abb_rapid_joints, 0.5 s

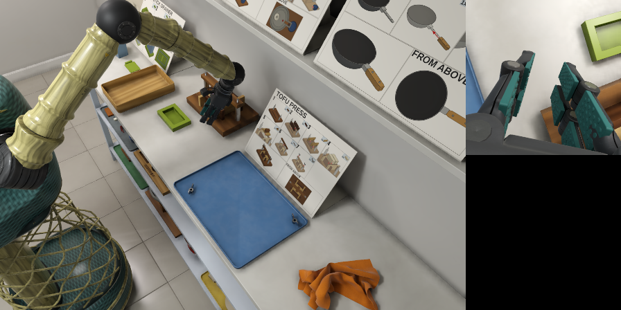R joints 136 5 -5 90 16 -69 22, 743 -245 157, -34 30 -89, 62 78 2, 32. Torso joints 604. Base. Camera 69 -1203 1187, 44 52 -73, 76 -65 -1
MoveAbsJ [135.5,5.0,-4.9,90.2,15.7,-68.9,22.5], vmax, fine, tool0;
g_MoveTo 32.2;
Set_torso [604.3];
Set_base [0.0,0.0,0.0];

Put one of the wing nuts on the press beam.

MoveAbsJ [140.7,5.8,-6.0,101.7,4.6,-57.3,7.4], vmax, fine, tool0;
g_MoveTo 29.2;
